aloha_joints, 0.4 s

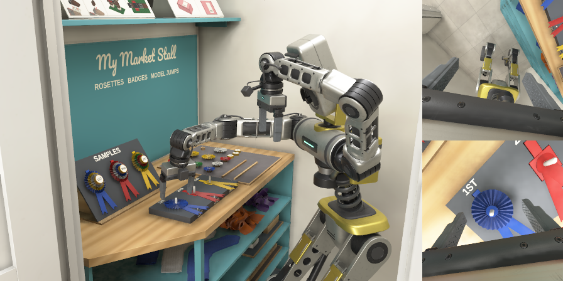R joints 92 9 -86 57 -101 100 119, 567 -88 928, 7 -20 -98, -95 -31 0, 96. L joints 154 34 -110 100 143 -101 61, 314 136 1191, 0 0 -100, 0 -100 0, 110. Torso joints 348. Base. Camera 789 1346 1533, -23 -93 -27, -97 24 0
[2.688, 0.600, -1.923, 1.744, 2.502, -1.763, 1.070, 1.00, 1.601, 0.157, -1.510, 0.998, -1.766, 1.742, 2.074, 0.87, 0.348, 0.000, 0.000, 0.000]

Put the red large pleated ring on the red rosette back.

[2.688, 0.601, -1.923, 1.744, 2.502, -1.763, 1.070, 1.00, 1.627, 0.439, -1.463, 1.307, -1.709, 1.804, 2.097, 0.87, 0.348, 0.000, 0.000, 0.000]
